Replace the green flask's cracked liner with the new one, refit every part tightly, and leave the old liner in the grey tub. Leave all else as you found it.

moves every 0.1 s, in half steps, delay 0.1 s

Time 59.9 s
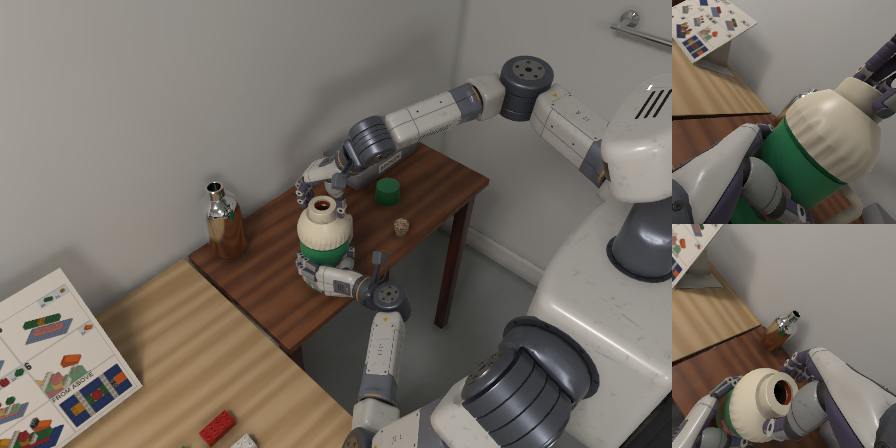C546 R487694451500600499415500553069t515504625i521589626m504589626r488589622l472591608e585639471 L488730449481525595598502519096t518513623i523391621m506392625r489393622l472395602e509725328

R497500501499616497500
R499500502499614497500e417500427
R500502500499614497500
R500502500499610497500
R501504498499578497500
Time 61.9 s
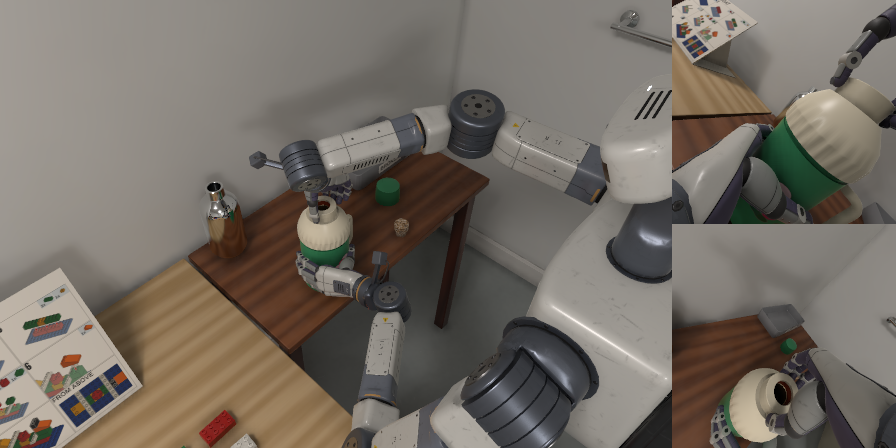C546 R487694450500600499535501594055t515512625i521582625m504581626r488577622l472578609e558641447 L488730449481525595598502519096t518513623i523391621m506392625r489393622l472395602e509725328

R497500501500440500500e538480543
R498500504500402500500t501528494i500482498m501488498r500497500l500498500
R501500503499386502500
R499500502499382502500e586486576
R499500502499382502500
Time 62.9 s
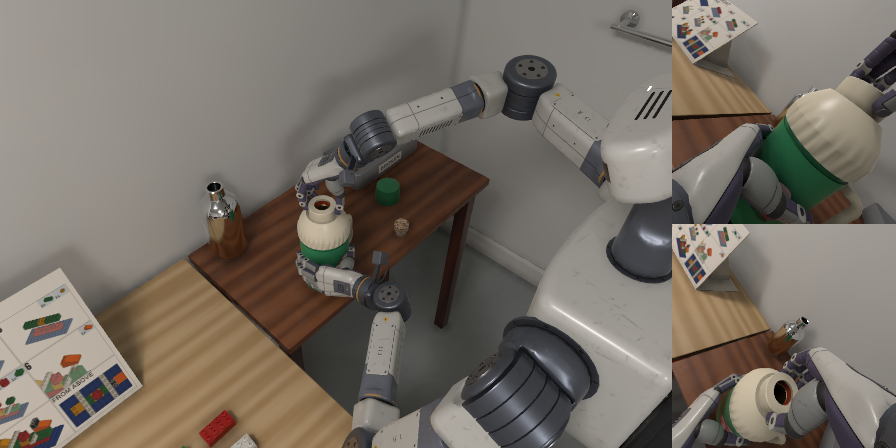C546 R487694450501600500403501523052t516513625i522581625m504580625r488573622l472576609e588639473 L488730449481525595598502519096t518513623i522391621m506392625r489393622l472395602e509725328

R497500501499416502500
R497500501499416502500
R497500501500416500500e478534490 Le503500499
R497500501500410500500
R497500501501402503500
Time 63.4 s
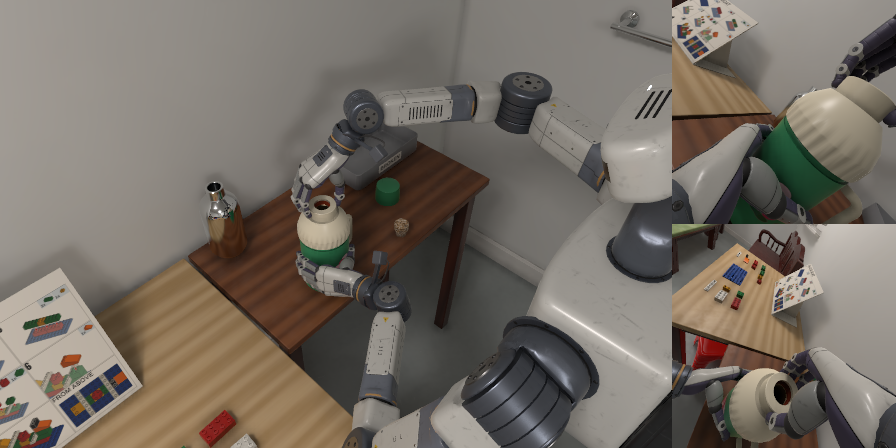C546 R487694451501600499413500451052t516513624i522581626m504580626r488573622l472576609e588648474 L488730449481525595598502519096t518513623i522391621m506392625r489393622l472395602e509725328

R498500499501400503500e421518453
R498500499500404500500
R498502499500410500500
R500498500500434500500
R500492500501466498500
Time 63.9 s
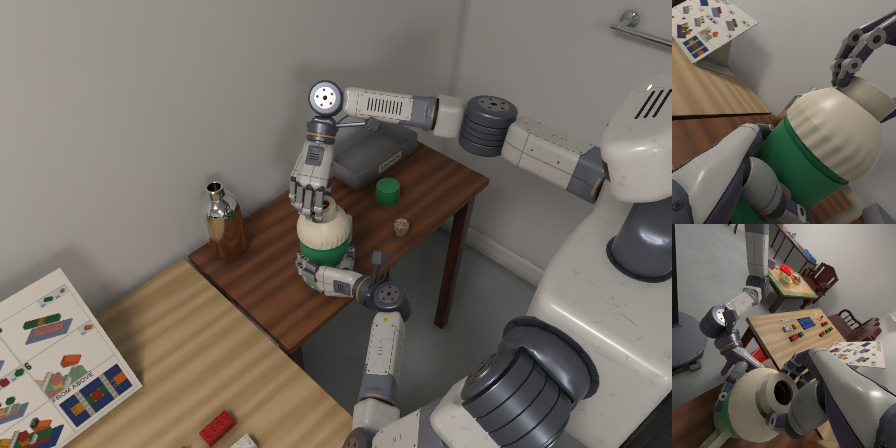C546 R487693451499600499476499403052t515513624i522581626m504580626r488573622l472576609e569652461 L488730449481525595598502519096t518513623i523391621m506392625r489393622l472395602e509725328

R500490500
hold
hold
hold
L500498500500500500500
hold
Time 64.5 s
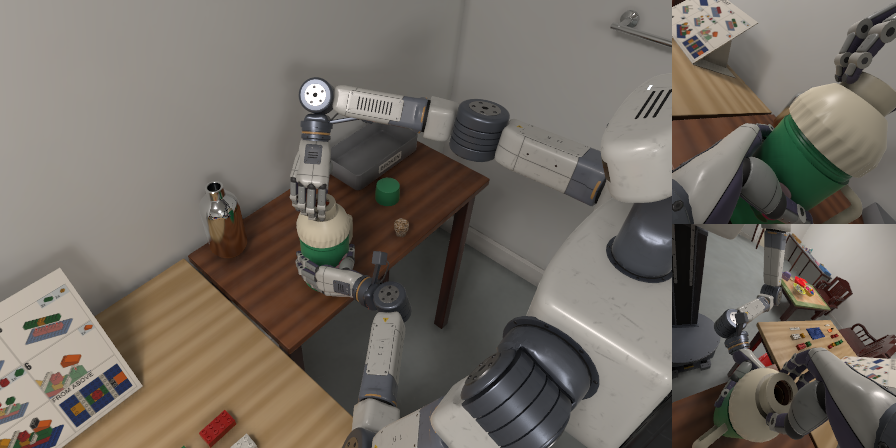C546 R487692450500600499485499401052t515513624i522581626m504580626r488573622l472576609e563650455 L488730449481525595598502519096t518513623i523391621m506392625r489393622l472395602e509725328

hold
hold
hold
L501496498500500500500
hold
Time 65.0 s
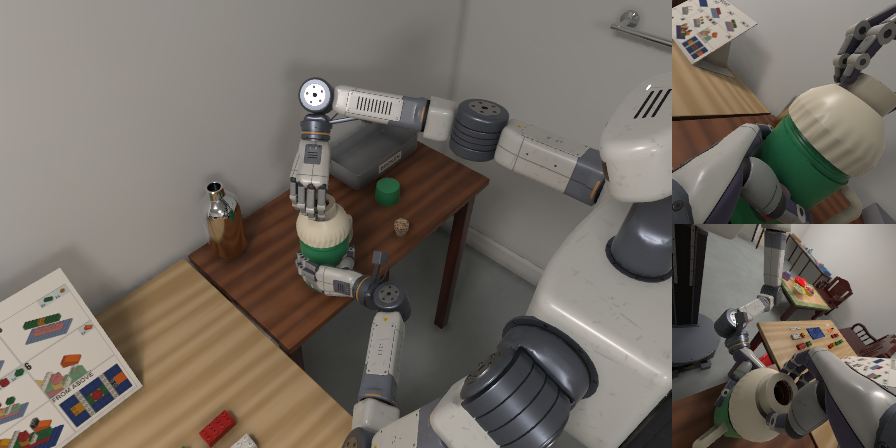C546 R487692451500600499485499401052t515513624i522581626m504580626r488573622l472576609e563650455 L488730449481525595598502519096t517513622i521391621m505392625r488393622l472395602e509725328

L500498500
Lt496457501i501535505r501515503
L501496498
hold
hold
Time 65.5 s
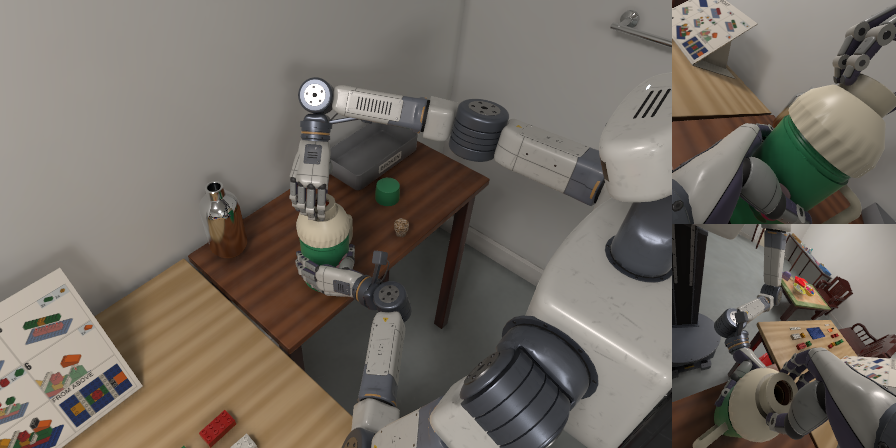C546 R486692451500600499485499401052t515513624i522581626m504580626r488573622l472576609e563650455 L488730449481525595598502519096t516513622i522391621m504392625r488393622l472395602e509725328

hold
R503484499500508500500 Lt497465503i500528506m501521502r501512503
R503468499500518500500 L500500500t498487503i500510503m500508501r500505501
R502450501499526502500 Lt500501500i500499500m500499500r500499500l500499499
R502440501499532502500 L502500496t500502499i500498498m500497498r500497498l500497498
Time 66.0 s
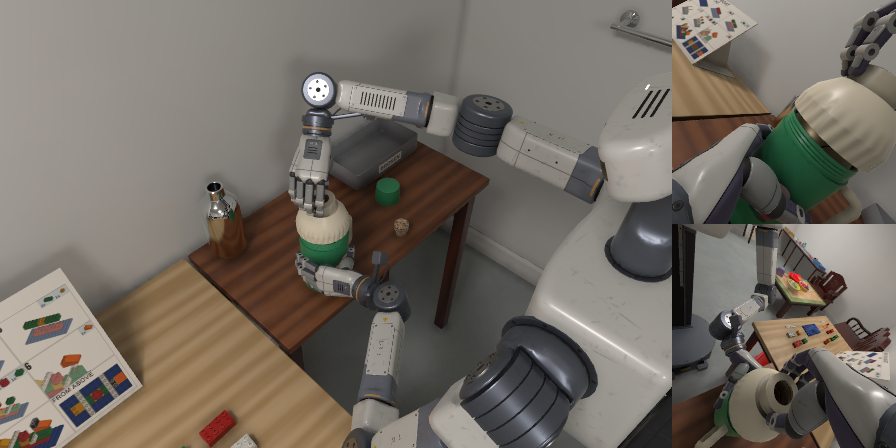C546 R487688451500600499477500403052t515513624i522581626m504580626r488573622l472576609e566649457 L488730449481525595598502519096t516515622i521389621m504391625r488392621l472395602e509725328

R500432500500536500500 L506498481498500495500t501502499i500496497m500495497r500495497l500495497e511508479
R500432500500538500500 L510496460t501510495i500488491m500489492r500491493l499490492e522516460
R502442505500538500500 L513488443t498509495i500489493m500492494r500493495l500494495e513510446
R508456515500538500500 L509472441496504503500t498505496i500496498m500497497e494498444
R512488536500538500500 L504456455487510507500t499500499i500504504e469484456
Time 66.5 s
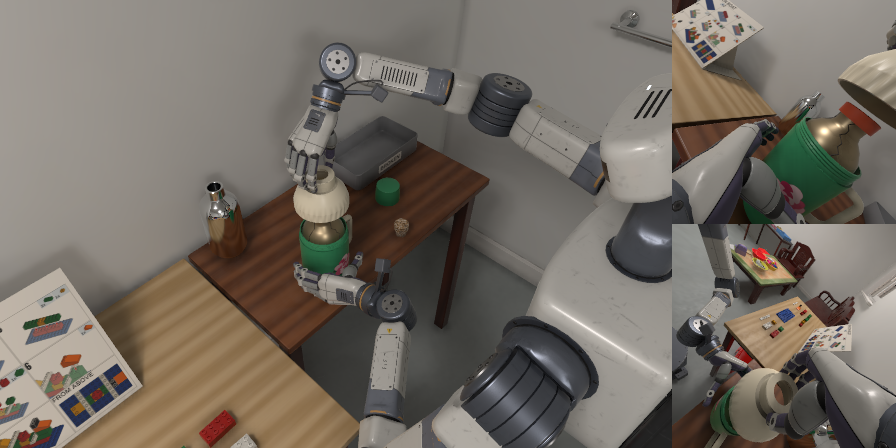C546 R487672451500600500447500415052t515513624i522581626m504580626r488573622l472576609e574643465 L490728441482526595598500519096t515525617i521378613m504381618r488383615l473388597e511727321

R517516557500538500500 L501446473477518508500t500499500i500506504l499497498e449472472
R519536570500538500500 L499442486474522511500i500504503e439464487
R521540571500538500500 L497444494473522513500t500499500e437460498
R524540570500538500500e551512528 L497444496472522514500e437456507
R523540571500538500500e548510524 L497442496470522513500e437450511
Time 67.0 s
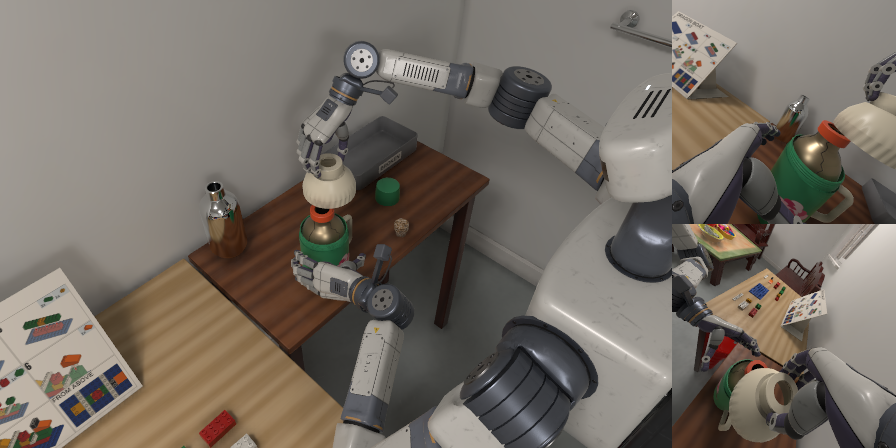C546 R491677467500600499421499439052t515513624i522581625m504580626r488573622l472576609e586644473 L490715435494544590599511501096t515523617i521383618m504382618r488382615l472386595e499720314

R524546572500538500500 L497444496471522512500e440448513
R523552574501536498500 L496446498471524512500e443446517
R520544572501536498500 L497446501471524512500e447444519
R520542568501538498500 L497444496472524514500e449440522
R518548555500538500500 L497444496473522513500e453438524
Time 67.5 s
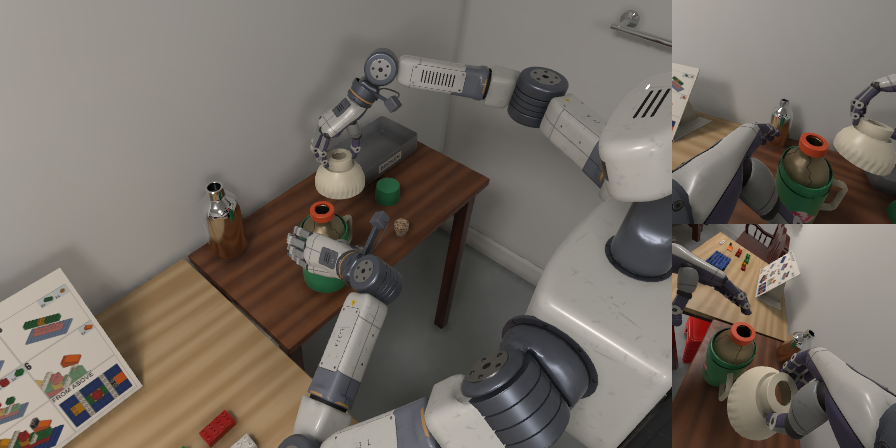C546 R497688485500600499405500468052t515513624i522581626m504580626r488573622l472576609e597648478 L490701434505566575595519477096t515523617i521383618m504382618r488382615l472386595e484706318

R516558545500538500500 L498446499471522512500
R511570533500538500500 L499452506471522512500
R506582522502538501500 L496460512470524513500
R501588510502538501500 L496468520473524513500
R501592503500538500500e504522500 L495474527473522513500
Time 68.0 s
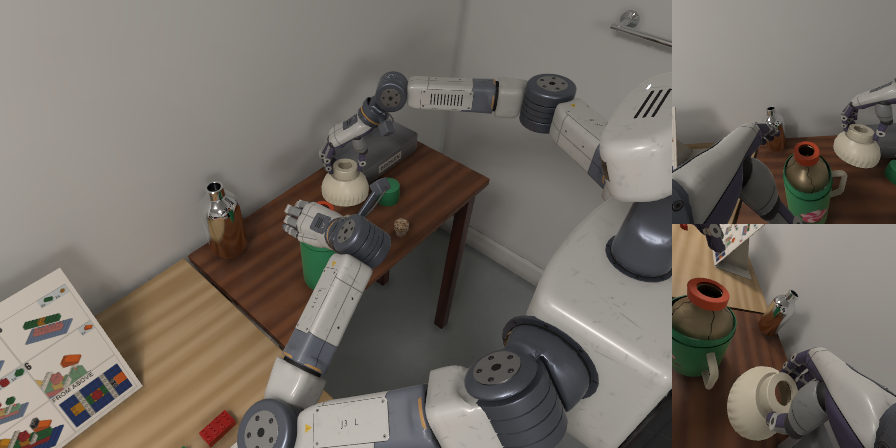C546 R500704495500600499400500499052t515513624i522581626m504580626r488573622l472576609e604653481 L490690433510582556587520455096t515523617i521383618m504382618r488382615l472386595e474691326

R500594500500538500500e496516498 L496482532473522513500
R500594500500536500500 L494484536470522513500
R499580497500530500500 L496486537471522512500
R499562497500522500500 L496486537473522513500
R500542500500512500500 L496486537473522513500
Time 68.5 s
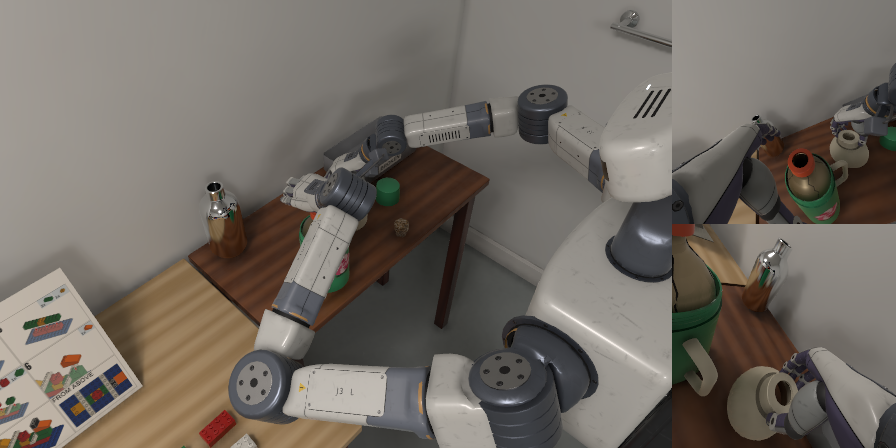C546 R500729495500600499405500532052t515513624i522581626m504580626r488573622l472576609e603659480 L488685441509595529573514433096t515523617i521383618m504382618r488382615l472386595e471679340

R500528500 L496486537473522513500
R500512500 L497486535473522513500
L496490532475520512500
Rt503528494i498482497 L496490525482516508500
L498494517487510507500
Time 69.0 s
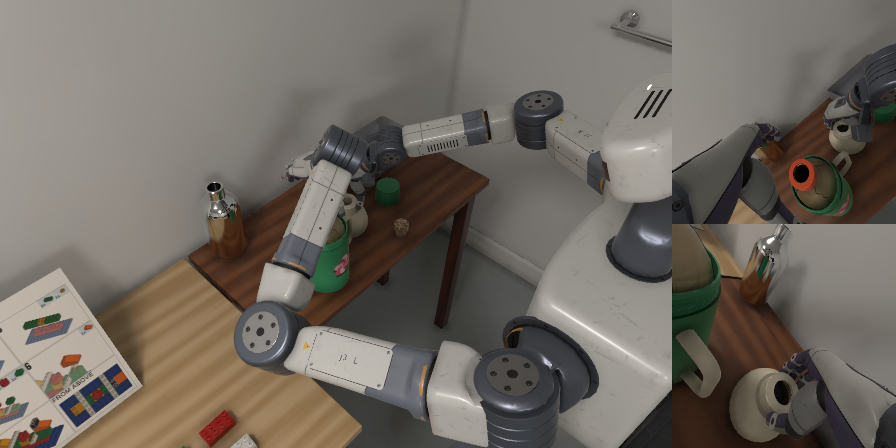C546 R500733495500600499406500535052t515513624i522581626m504580625r488573622l472576609e602662479 L487682449502600505557503418096t515523617i521383618m504382618r488382615l472386595e473668354

L498496508494504503500
L500500504
hold
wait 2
Rt501515498i500491499m500494499 L500508500t500492505i500513507m500512507r500511507l500511508
Rt500499500i500499500m500499500 L500518500t500489507
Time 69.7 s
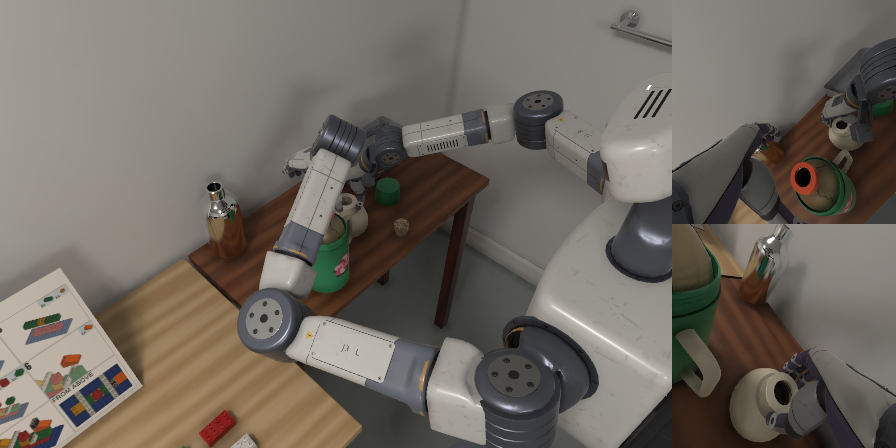C546 R500733495500600499406500535052t515514624i521581626m504580625r488573622l472576609e602662479 L487682451500600500555500416096t515523617i521383618m504382618r488382615l472386595e474666357

Rt500498500i500502500m500502500r500502500l500502500 L498522499i500514505m500512505r500512505l500511507
R500498500t500496500i500504500m500504500r500505500l500505500 L498520499499502502500t500490503i500512502m500512501r500513501l500510505
R500476500t500490500i500511500m500511500r500516500l500512500 L500518500t500487502i500511500m500512500r500512500
R500448500t500479499i500521499m500521500r500523501l500523495 L500518500t500491501i500513500m500513500r500512500l500503502e497500494
R501424498498504504500t500474496i500529493m500529496r500534495l499528488 L500514500t500497500i500506500m500512500r500511500l500502501e498504495
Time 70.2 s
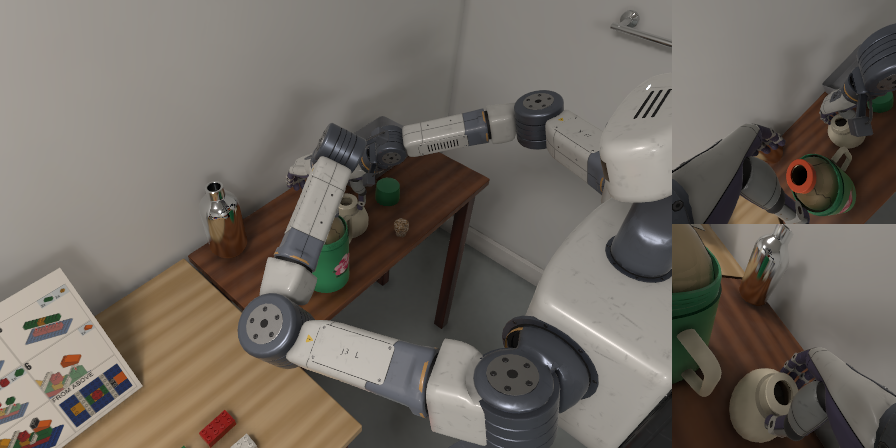C546 R500733495500600499406500535059t515509624i521585626m504583626r488577622l472580610e602661479 L487686451500600500554500416093t515509624i521403625m504400625r488400621l472402605e474668356

R506418494493508508500t500479494i500519494m500522495r500524495l500521489 L500512500t500491500i500505500m500505500r500505500l500508503e501508498
R511432488486514517500t500489495r500515495 L502514501t500495500m500504500r500504500l500507503e501508498
R514454483480518524500l500506496 L500514500t500495500l500505502
R515468481478520524500 L500514500t500496500
R516472479477520526500e548502508 L500514500t500490500i500506500m500502500
